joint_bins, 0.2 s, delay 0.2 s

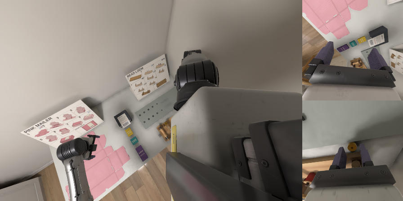R joints -24 56 -81 86 -33 -33 -16, -127 -393 34, 0 0 -100, -78 -62 0, 38. L joints 51 13 -69 87 51 -97 64, 497 4 328, 0 0 -100, 0 -100 0, 94. Torso joints 733. Base. Head -86 69. Camera 164 -56 976, 3 -36 -93, -100 -7 0

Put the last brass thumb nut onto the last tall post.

128 126 128 124 127 130 129 104 128 128 128 128 128 128 128 255 128 128 128 128 128 128
